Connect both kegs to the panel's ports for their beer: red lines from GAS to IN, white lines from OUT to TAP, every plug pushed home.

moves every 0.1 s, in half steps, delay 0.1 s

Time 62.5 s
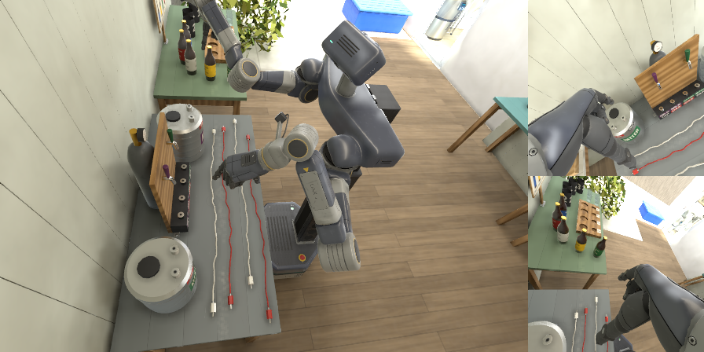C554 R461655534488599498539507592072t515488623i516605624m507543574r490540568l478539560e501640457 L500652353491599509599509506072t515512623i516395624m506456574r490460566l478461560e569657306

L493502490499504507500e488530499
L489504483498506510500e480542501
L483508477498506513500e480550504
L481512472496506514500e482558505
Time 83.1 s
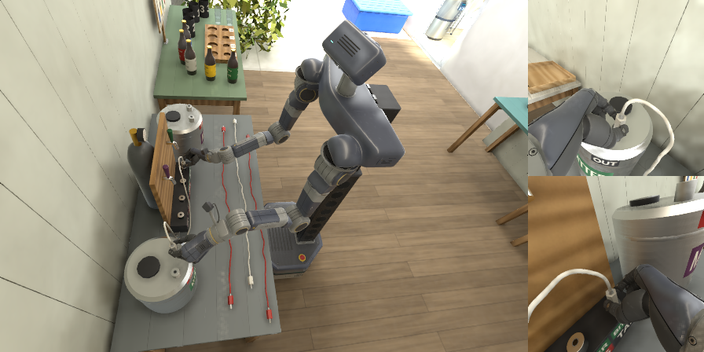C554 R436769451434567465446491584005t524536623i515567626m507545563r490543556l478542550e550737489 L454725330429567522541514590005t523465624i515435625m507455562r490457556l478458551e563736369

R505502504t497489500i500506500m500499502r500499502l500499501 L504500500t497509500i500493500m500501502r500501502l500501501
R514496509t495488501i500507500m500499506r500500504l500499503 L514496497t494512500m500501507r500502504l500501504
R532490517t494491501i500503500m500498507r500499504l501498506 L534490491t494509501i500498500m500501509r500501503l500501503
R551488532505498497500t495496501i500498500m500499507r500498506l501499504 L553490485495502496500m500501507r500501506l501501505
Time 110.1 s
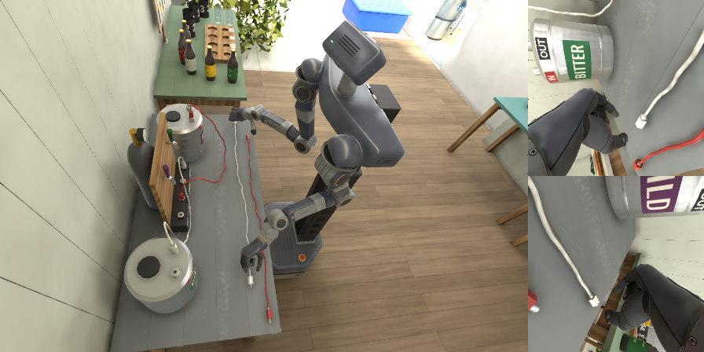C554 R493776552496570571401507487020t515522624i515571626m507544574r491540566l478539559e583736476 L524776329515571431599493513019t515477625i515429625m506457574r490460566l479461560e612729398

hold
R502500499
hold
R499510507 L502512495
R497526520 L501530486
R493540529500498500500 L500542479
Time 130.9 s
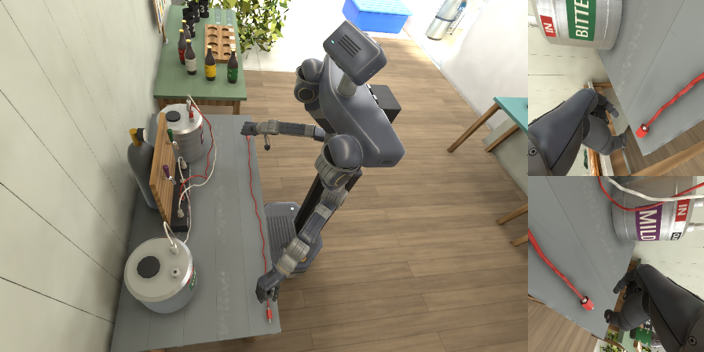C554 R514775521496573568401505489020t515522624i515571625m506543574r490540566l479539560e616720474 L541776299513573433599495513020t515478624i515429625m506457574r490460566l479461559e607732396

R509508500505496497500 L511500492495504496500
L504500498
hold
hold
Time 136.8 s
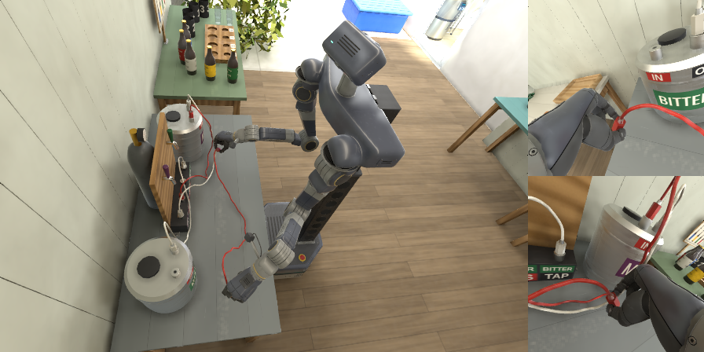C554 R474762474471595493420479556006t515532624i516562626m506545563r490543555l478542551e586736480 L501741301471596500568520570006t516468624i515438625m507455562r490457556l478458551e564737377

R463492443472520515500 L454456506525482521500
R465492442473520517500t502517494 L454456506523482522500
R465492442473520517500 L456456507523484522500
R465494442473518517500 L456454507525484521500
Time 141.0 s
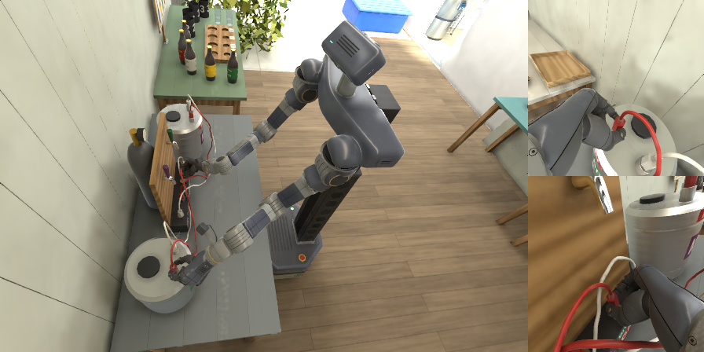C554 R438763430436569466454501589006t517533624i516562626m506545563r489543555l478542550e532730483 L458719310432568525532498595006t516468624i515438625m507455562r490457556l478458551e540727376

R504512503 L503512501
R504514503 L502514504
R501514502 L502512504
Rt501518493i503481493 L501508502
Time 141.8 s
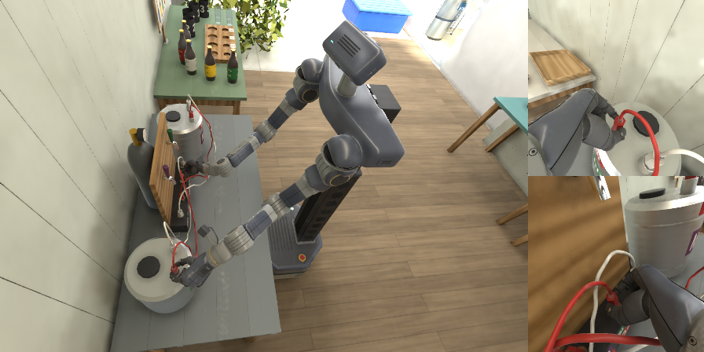C554 R438765430435568466454501589005t517533624i515562625m506545563r489543555l478542550e533730483 L458721310431568525532498595006t517467624i515438625m507455562r490457556l478458551e541728376

Rt502535482i507466482 Lt503466484i507532485
Rt502534483 Lt503465483i507533483
Rt502535482i507464481 Lt503464482i507534482
R503506501505496502500t503537480i508462479 L502510504497504499500t503463480i508536480
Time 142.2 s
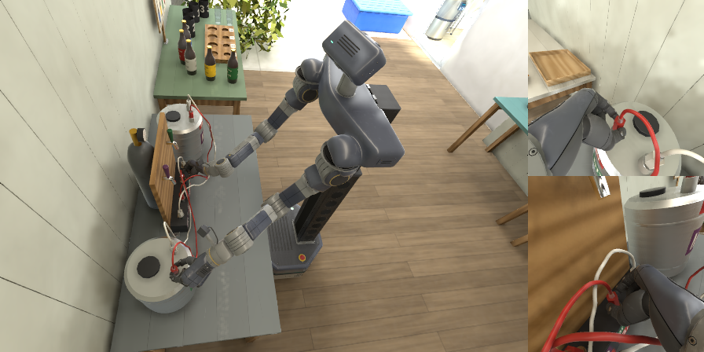C554 R438766430436569466454501589004t517534624i515562625m506545563r489543555l478542550e533730483 L458722310431568525532498595005t517467624i515439625m507455562r490457556l478458551e541728376

R504514498509490504500 L500516504492510502500
R502518499512488505500e500500509 L500520504488512502500t503463480
R503520501511490503500 L502524504489512501500i508537480
R504520503507494501500 L501516502494508501500
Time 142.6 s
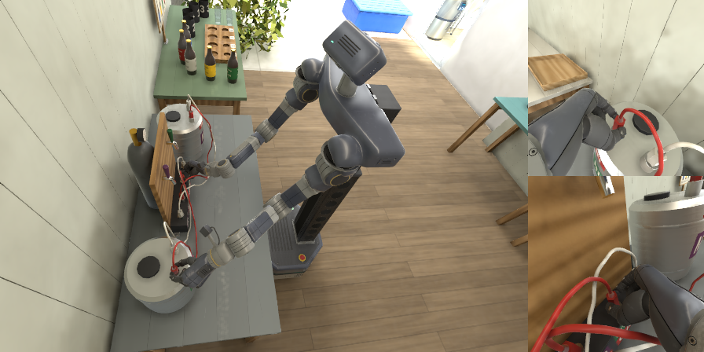C554 R438767429435568466449494586004t519535623i516562625m506545563r489543555l478542550e533731484 L458723310431568525537505593004t518466623i515439625m507455562r490457556l478458551e544730376

Rt500536481
hold
L499514503
Rt499532484i507464481 Lt500467484i507534482
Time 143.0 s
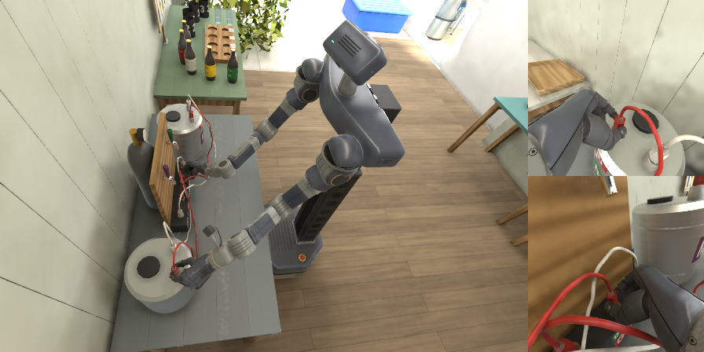C554 R438767430435568467447491584003t521535623i515562625m506545563r489543555l478542550e533731485 L458723310430568525540508591004t519466623i515438625m507455562r490457556l478458551e545730376

R504512498t498515494i503483494 L499512503t499484494i503517494
R504508498t500499500i500501500 L499506503t500501500i500499500
R502506499t500498500i500502500 Lt500502500i500498500
Rt500497500i500502500 Lt500503500i500498500
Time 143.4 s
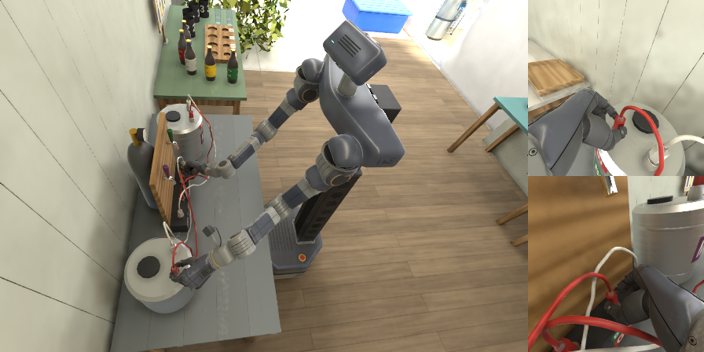C554 R438767430435569467447491584006t521534623i516564626m506545563r489543555l478542550e533731485 L458723310431568525540508591007t520467623i515437625m507455562r490457556l478458551e545730376

R503502501t499496500i499502500 Lt500503500i500497500
Rt497494501i499504500m500499504r500499502l500499501 L504496503t498505500i500496500m500501504r500501502l500501502
Rt496494501m500498507r500498506l501498505 Lt496505501m500501506r500502506l500502505
Rt496496501i500501500m500499507r500498504l501499504 Lr500501504l500501504
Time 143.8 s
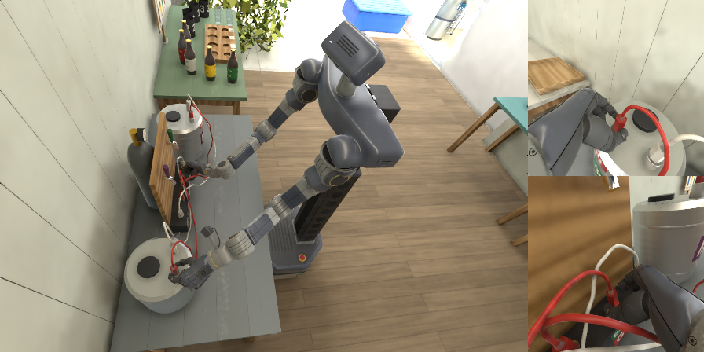C554 R438768429436569467447491584011t520530623i515567626m506545563r489543556l478541551e534731485 L458724310432568525541507591011t519471623i515434625m507455563r490457556l478459551e545730376

Rm500500503r500498506l501499506 Lt498501501m499500506r500503504
Rt498499500m500500502r500500504 Lt499500500m499500506r500502504l500500502
R501484502498502496500m500500502l501499504 L501484502501498497500
R501466502496506493500t499500500r500500502 L503464501503494492500m500500502
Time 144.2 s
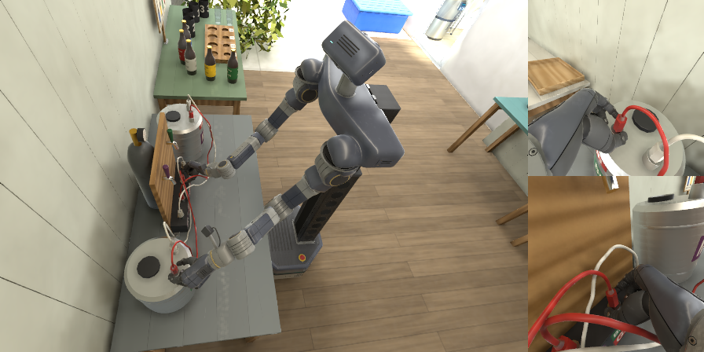C554 R438768429436569467447491584015t516526624i515568626m506543570r490541563l478539557e534731485 L458724310432568525541507591015t516474625i516432625m506456571r490460562l478460556e545730376

R501458502495508491500m500500502r500500502 L503456501503492489500m500500502r500500502l501500502
R501462502497508490500m500500502l500500501 L503460501504492491500
R499474503499506494500m500500502r500499501 L503474501502494495500r500499501
R501488502r500499501 Lr500499501l500500501
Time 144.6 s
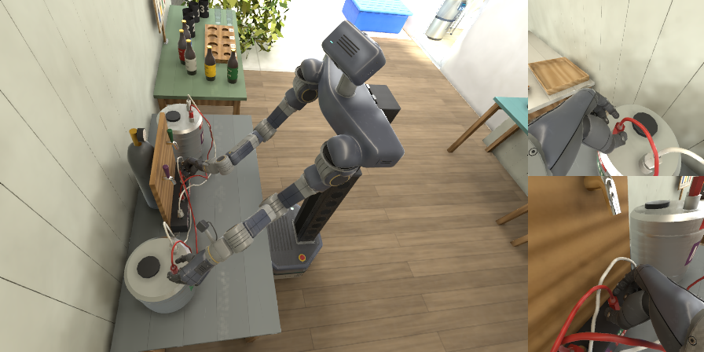C554 R438760430439572468451497587015t516526624i515568626m507543572r490541565l479539559e531730483 L458716310435572523536502593015t515474624i516432625m506456574r490461565l479460558e539726374

Rm500501502
Ll500501501
Rt499501500i500497500 Lt499499500i499501500
R501502502t499510500i500494500 L501500502t499490500i500510500
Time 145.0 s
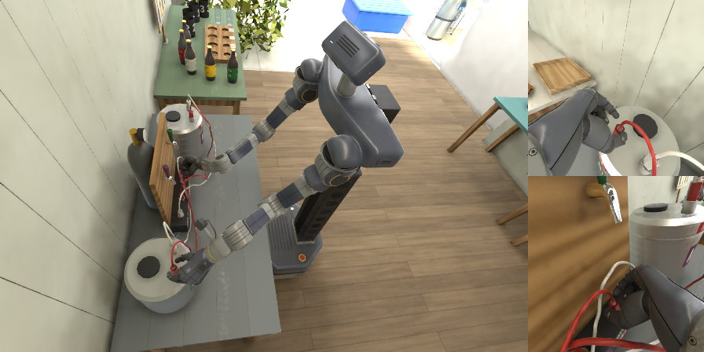C554 R438759430439573469452497588015t515526624i515568626m507544574r490540566l478539560e530729483 L458715310435573523535502594015t515474624i516432625m506456574r490460566l479461559e538726374

R498504501t500511500i501493500 L497502504t500493499i500507499m500500499r500500499
R498504501t500505500i500493500 L497502504t500499500i500502500m501500500r499500500
Rt500502500i500495500 Lt500497500i500505500m501500500r499500500
Rt501511496i502487495m500500498r500500499l501500499 Lt500498501i500503501m500500501r500500501
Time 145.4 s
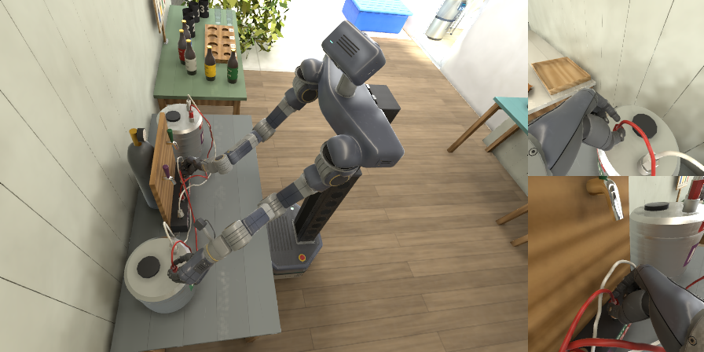C554 R438760430439573469452497588003t515534624i515560626m507544574r490540566l478539560e530729483 L458716310435573523535502594007t515469624i515438626m507456574r490460566l478461559e538726374

Rt500501500i500497499m499500500r501500500l501500500 Li500505500m499500500
Rt501509497i502490496m500500498r500500499l500500499 Lt501493498i502509497r501500500
Rt502515495i503483494m500500497r500500497l500500497 Lt500498500i500501500
Rt502520492i504479491l501500497 Lt500498500
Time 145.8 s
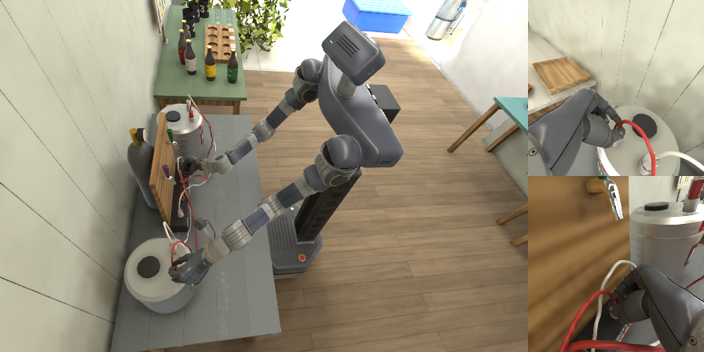C554 R438760430439573469452497588000t515537624i516556625m506544573r490540565l479539559e530729483 L458716310435573523535502594000t515465624i516445625m506456574r490460566l478461559e538726374

Rt502518493i503481492m500500497r500500497l501501497 Lt500498499i499500500
Rt501512496i502488496m500500497r500500497l501501497 Lt500499500i500499500
Rt500505499i500495499m500500497
Rt498504499i497498499m500500497r500500497l500500498 Lt500499500i500499500
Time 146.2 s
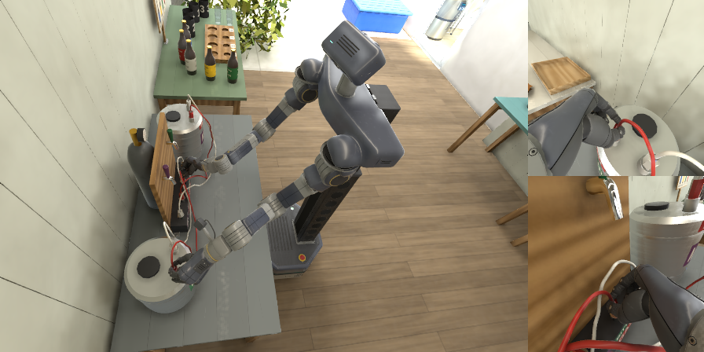C554 R438760430439573469452497588000t516537624i519553625m506544569r490540561l479540555e530729483 L458716310435573523535502594000t515464624i516443625m506456574r491460566l479461559e538726374

Rt500504499i499498499m500500497r500501498l500501499
R503504501m500500499 L501502502
R501512502r500501500 L501512502
R504524503t500503499m500500502r500501501l500500501 L503522501t500499500
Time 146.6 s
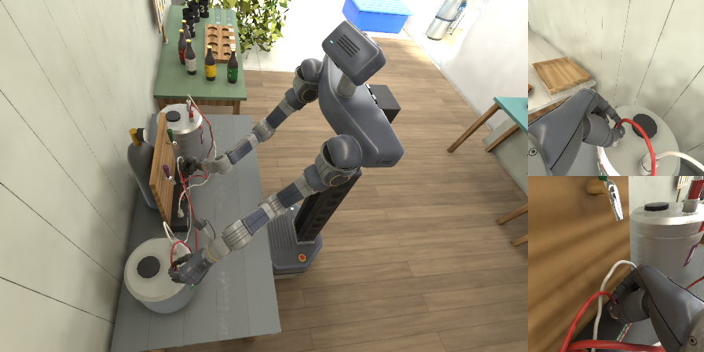C554 R437760430439573469452497588000t515536624i517554625m506544566r490541559l479541553e530729483 L458716310435573523535502594000t515464624i516443625m506456574r491460566l479461559e538726375

R505536504499500498500i500498500r500500502l500499502 L504530500
R505546504m500500502 L504538500t499498500
R505550504t498505499i500496499 L502548499t497498499
R504550503 L497554499
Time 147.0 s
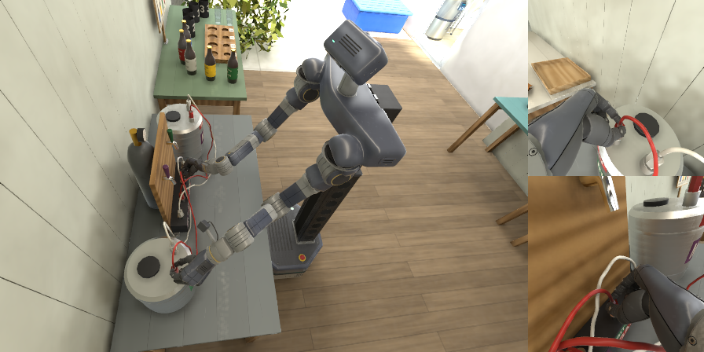C554 R438763430437570468452497587000t518535624i517555625m506544569r490541561l478540555e531729483 L459718310432571521534505594000t518464625i517442625m506456574r491460566l479461559e541728375

R503554501t498504499i500497499 L496556500
R502550499t497504499i499498500m500500501r500500501 L495546498t495499500
R502538499t497505499 L494534501
R501526497t497506499i500496499 L492520502t494499500i498501501
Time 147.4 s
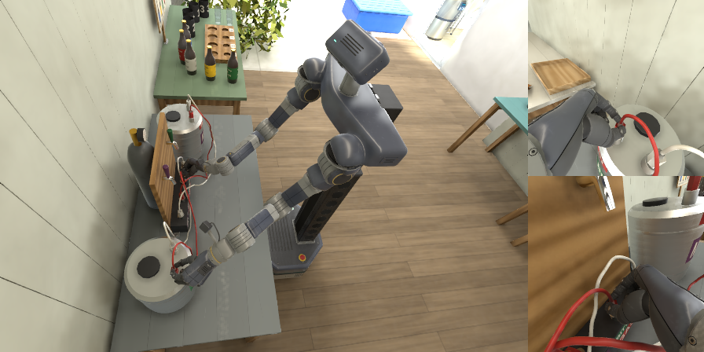C554 R438763430436570467451497587000t519534625i517554625m506544569r490541561l478540555e531730483 L459719310432570521535506594000t518464624i517442625m506456574r491460566l479461559e542728376

R501514497t497505499i500497499m500500499r499501499e491496500 L492510502
R500506496i500498499 L493502504t494499499i497501500
R499506498t497504499m500499500r499500500 L496502505i498501500
Rt498503499i500498499m500500501r500500501l501500501
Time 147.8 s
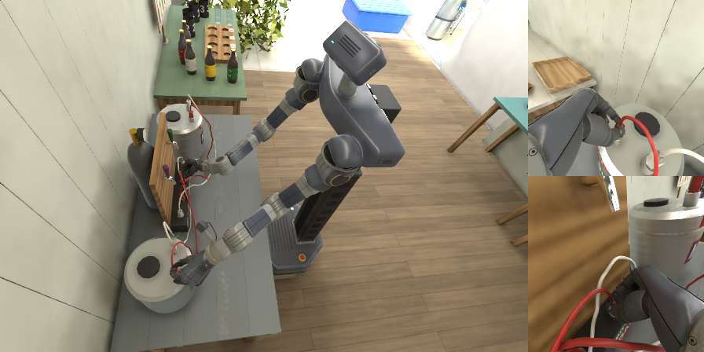C554 R438762430439572468452497588000t517535625i517556626m506544569r490541561l478540555e530729483 L458719310435572522535503594000t514464624i516442626m506456574r491460566l479461559e540727375

Rm500500502r500499502 Lt497498499i499502499
Rl500500502
Rt498502500i500498500m500500502l500500501 Lt498503499i498498498
R503506501t498497500i499503500m500500502r500500502l500500502 L503504501t498513500i497488498
R505506502t498491500i499510500m500500503 L504504500t498516500i497486498
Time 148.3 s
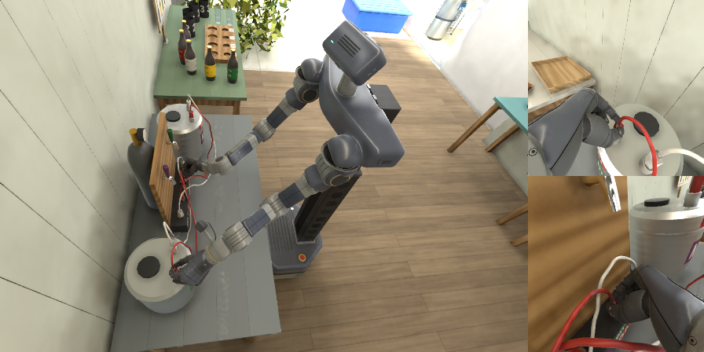C554 R438762430439572468452497588000t517535624i517556626m506544571r490540563l478540557e530729483 L458719310435572522535502594000t514464624i516441626m506456574r491460566l479461559e540727375

Rt498488500i499514500r500500502l500500502 L504502500t499516500i497485498
Rt498488500i499514500r500500502 Lt502505500i499495500
R505500504t499494500 L505498502t503499500i501501501
R510498506i500502500 L512496501
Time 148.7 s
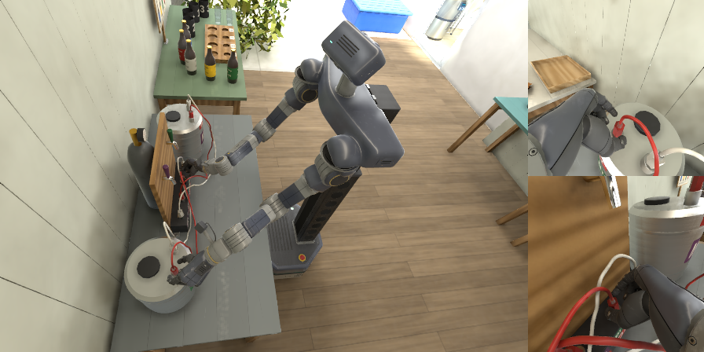C554 R438763430439573468452498588017t515525625i516569626m507544574r490540565l478539559e531729483 L458720310435573523535502594024t512480624i514426624m506456574r491460566l479461559e540727375

R525494514 L528492494
R545488521 L548486488
R567482528t500501500 L569480486
R581476530 L585474489
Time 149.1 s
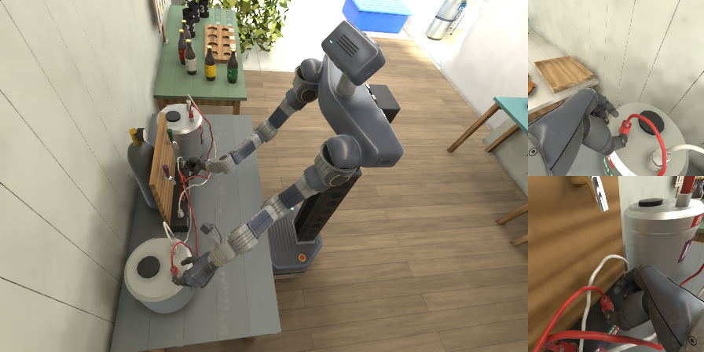C554 R443762432439573468452498588020t515522625i516571626m507544574r490540566l478540559e536732486 L464718308435573523535502594020t515477624i515429625m506457574r491460566l479461559e542728374

R586474525 L588472496
R580474519 L584472501
R568476514 L570476504
R555480510 L556480507
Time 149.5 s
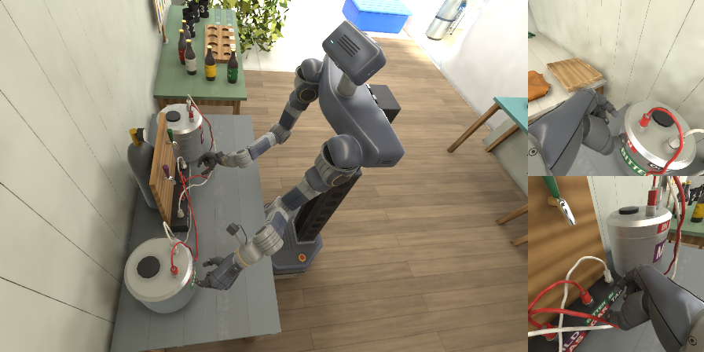C554 R463756438439573468452498588019t515523625i516571626m507544574r490540566l478540559e557738489 L484712307435573522535502594020t515477624i515429625m506457574r491460566l479461559e546730372

R542486507 L540484508
R530490505 L528488506
hold
L505498502
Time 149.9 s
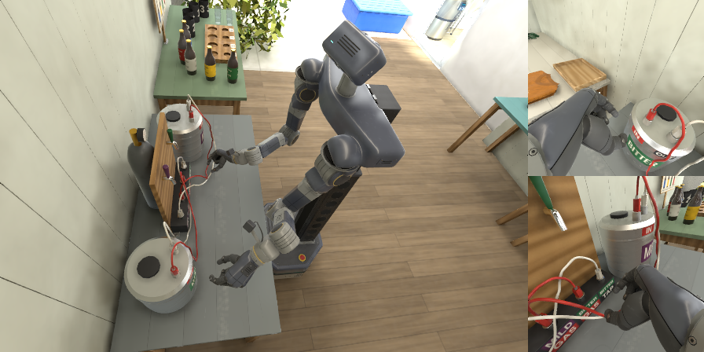C554 R470753439439573468452498588019t515523625i516571626m507544574r490540566l478540559e564738489 L492709308435573523535502594020t515477624i515429625m506457574r491460566l479461559e547730371

R501500502
hold
hold
hold
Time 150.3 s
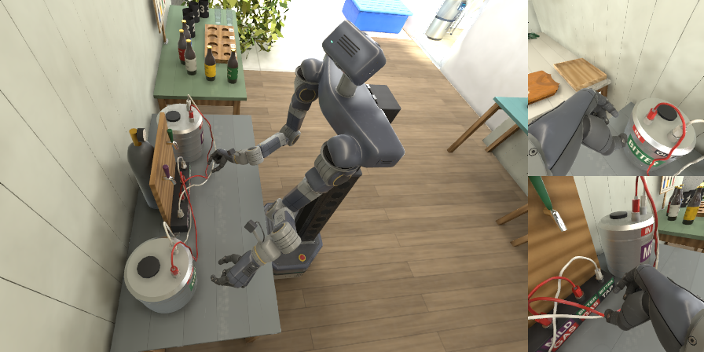C554 R471753439439573469452498588019t515523625i516571626m507544574r490540566l478540559e564738489 L492709308435573523535502594020t515477624i515429625m506457574r491460566l479461559e547730371

L501498502
hold
hold
hold
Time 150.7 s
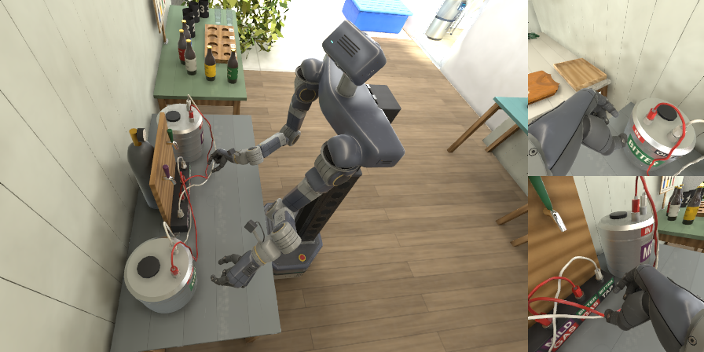C554 R471753439439573468452498588019t515523625i516571626m507544574r490540566l478540559e564738489 L492709308435573523535502594020t515477624i515429625m506457574r491460566l479461559e547730371

hold
hold
hold
hold
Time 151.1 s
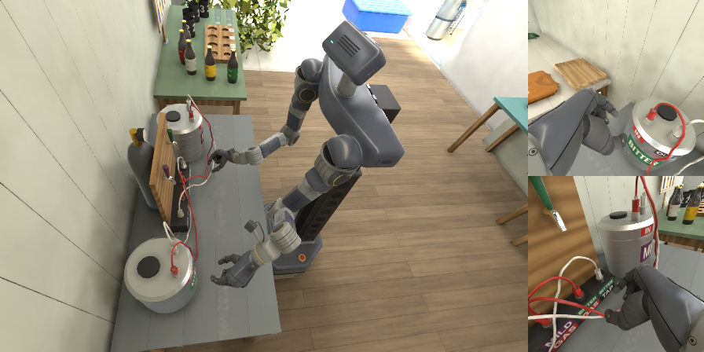C554 R471753439439573468452498588019t515523625i516571626m507544574r490540566l478540559e564738489 L492709308435573523535502594020t515477624i515429625m506457574r491460566l479461559e547730371

done
